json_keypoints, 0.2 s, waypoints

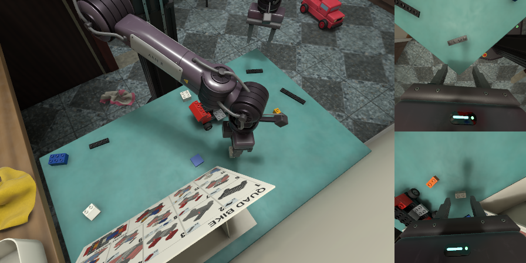R 479 -34 65, -1 -1 -100, 86 -51 0, 48. L 204 279 96, 0 0 -100, -78 -62 0, 60. Base. Camera 651 -261 644, -41 24 -88, 54 84 -2
{"right": {"points": [479.3, -33.5, 184.7, 449.5, -17.1, 64.8, 507.7, -51.4, 64.7]}, "left": {"points": [203.8, 278.8, 216.3, 172.9, 253.8, 96.1, 235.6, 304.1, 96.5]}, "base": [0.0, 0.0, 0.000]}

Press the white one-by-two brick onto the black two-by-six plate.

{"right": {"points": [479.3, -33.5, 164.0, 450.3, -16.4, 44.0, 508.5, -50.6, 44.0]}, "left": {"points": [203.2, 278.7, 216.3, 172.5, 253.8, 96.1, 235.2, 304.0, 96.5]}, "base": [-0.1, -0.1, 0.000]}
